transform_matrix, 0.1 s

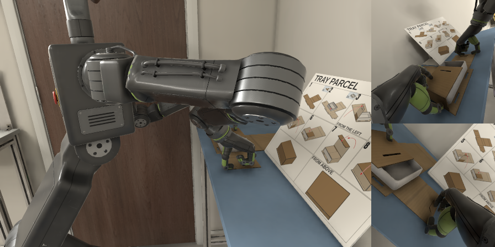R 370 -253 -2, 4 -1 -100, 95 -30 4, 16, tips 17 23 105, 18 65 106, 6 44 74, -10 40 66, -21 39 60. L 496 -39 36, -8 -44 -89, -37 85 -38, 47, tips 13 -4 123, 15 -88 124, 6 -44 75, -10 -41 66, -22 -39 60. Base. Camera -74 -726 354, 46 83 -30, 86 -50 -5
right matrix: 0.297 0.954 0.039 0.370 0.955 -0.296 -0.012 -0.253 0.000 0.041 -0.999 -0.002; gripper: 0.016; thumb: 0.017 0.023 0.105; index: 0.018 0.065 0.106; middle: 0.006 0.044 0.074; ring: -0.010 0.040 0.066; little: -0.021 0.039 0.060
left matrix: -0.924 -0.373 -0.084 0.496 -0.302 0.846 -0.440 -0.039 0.235 -0.382 -0.894 0.036; gripper: 0.047; thumb: 0.013 -0.004 0.123; index: 0.015 -0.088 0.124; middle: 0.006 -0.044 0.075; ring: -0.010 -0.041 0.066; little: -0.022 -0.039 0.060
base: 0.000 0.000 0.000

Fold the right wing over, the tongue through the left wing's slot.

right matrix: 0.290 0.957 0.018 0.368 0.957 -0.290 0.000 -0.254 0.005 0.017 -1.000 -0.006; gripper: 0.022; thumb: 0.017 0.019 0.106; index: 0.017 0.071 0.109; middle: 0.006 0.044 0.075; little: -0.021 0.039 0.059
left matrix: -0.921 -0.374 -0.105 0.493 -0.301 0.859 -0.413 -0.041 0.245 -0.349 -0.904 0.025; gripper: 0.031; thumb: 0.014 -0.006 0.122; index: 0.016 -0.079 0.125; little: -0.021 -0.039 0.060
